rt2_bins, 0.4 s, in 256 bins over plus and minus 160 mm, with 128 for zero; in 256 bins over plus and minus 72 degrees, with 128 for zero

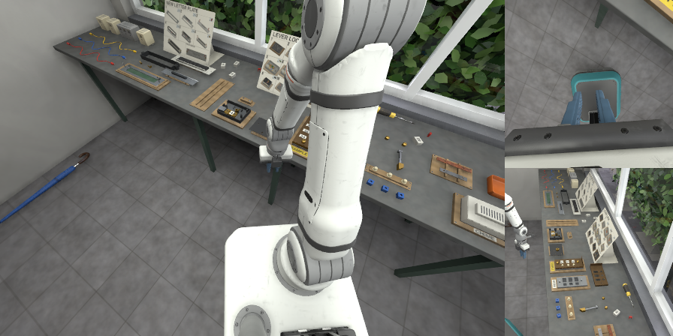R 398 38 98, 1 0 -100, 0 -100 0, 22. Base. Camera -10 147 742, 54 -4 -84, -7 -100 0

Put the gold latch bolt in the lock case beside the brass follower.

0 128 129 128 128 128 128 204 120 128 125
